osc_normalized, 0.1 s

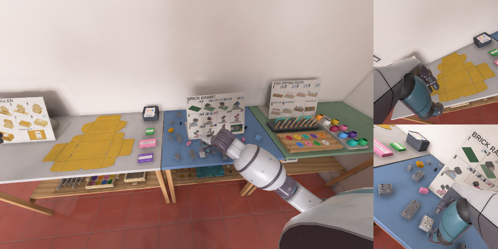R 574 -281 52, 0 0 -100, 100 -7 0, 27, tips 21 25 153, 22 91 155, 9 55 92. L 589 478 394, 1 0 -100, -100 0 -1, 36, tips 21 -30 154, 30 -86 154, 5 -87 154. Base. Camera 169 -26 712, 69 -23 -69, -32 -95 0

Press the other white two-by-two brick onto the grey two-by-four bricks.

[0.004, 0.003, -0.028, 0.007, -0.002, 0.007, 0.55, 0.000, 0.000, 0.000, 0.000, 0.000, 0.000, 0.000, 0.000, 0.000, 0.000, 0.000, 0.000, 0.000, 0.000, 0.000, 0.40, 0.000, 0.000, 0.000, 0.000, 0.000, 0.000, 0.000, 0.000, 0.000, 0.000, 0.000, 0.000]
